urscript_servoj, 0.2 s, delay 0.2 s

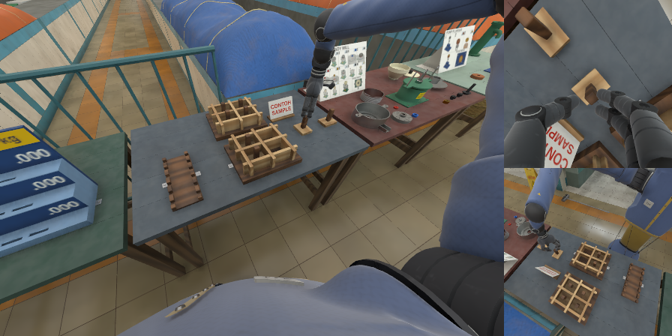R joints 120 39 -132 86 -69 23 -21, 866 -405 112, 0 0 -100, -89 45 0, 28, tips 0 -26 177, 15 24 178, -15 24 178. Torso joints 586. Base. Camera 133 -17 597, 63 -8 -77, -14 -99 0
servoj([2.0861, 0.6862, -2.3121, 1.4982, -1.1996, 0.4081, -0.3632])
rq_move(208)
set_thumb([0.000, -0.026, 0.177])
set_index([0.015, 0.024, 0.178])
set_middle([-0.015, 0.024, 0.178])
set_torso([0.586])
set_base([0.000, 0.000, 0.0000])

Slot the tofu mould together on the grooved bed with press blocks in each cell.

servoj([2.0294, 0.7073, -2.2553, 1.4962, -1.2171, 0.3582, -0.3700])
set_thumb([0.000, -0.025, 0.177])
set_base([0.000, 0.000, 0.0002])
